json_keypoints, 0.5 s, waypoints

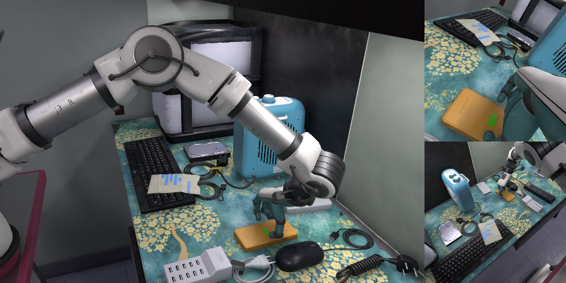R 882 -152 28, -14 0 -99, -3 100 0, 32, tips 15 15 115, 15 81 116, 6 43 72, -10 40 66. Camera 544 -717 567, 30 85 -43, 94 -33 1
{"arm": {"points": [898.7, -151.8, 147.3, 883.2, -178.4, 28.4, 881.5, -126.1, 28.5], "thumb": [15.1, 14.7, 115.1], "index": [15.0, 80.9, 116.1], "middle": [6.2, 43.1, 71.5], "ring": [-9.8, 39.9, 65.6]}}

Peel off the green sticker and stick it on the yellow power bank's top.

{"arm": {"points": [854.7, -148.5, 194.2, 878.4, -181.0, 77.2, 876.3, -121.4, 75.5], "thumb": [14.1, 8.7, 115.1], "index": [15.0, 84.9, 116.1], "middle": [6.2, 43.1, 74.2], "ring": [-9.9, 39.9, 66.2]}}
